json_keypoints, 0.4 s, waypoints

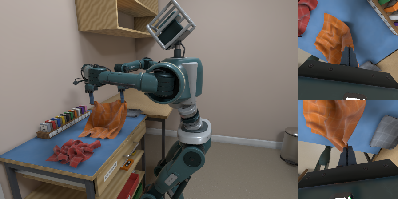R 399 -67 975, 0 0 -100, 44 -90 0, 3. L 568 23 978, 0 -1 -100, 45 -89 1, 2. Base. Camera -139 973 1303, 31 -91 -27, -95 -31 -2
{"right": {"points": [398.9, -67.6, 1094.9, 393.4, -57.0, 974.9, 403.7, -78.0, 974.8]}, "left": {"points": [568.0, 24.0, 1097.9, 573.0, 13.3, 978.0, 563.2, 32.8, 977.8]}, "base": [0.0, 0.0, 0.000]}

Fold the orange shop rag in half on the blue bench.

{"right": {"points": [388.4, -90.8, 1145.2, 381.1, -83.1, 1025.3, 394.2, -98.2, 1025.2]}, "left": {"points": [542.2, 49.0, 1147.1, 549.1, 40.1, 1027.2, 535.2, 55.8, 1027.0]}, "base": [0.0, -0.1, 0.000]}
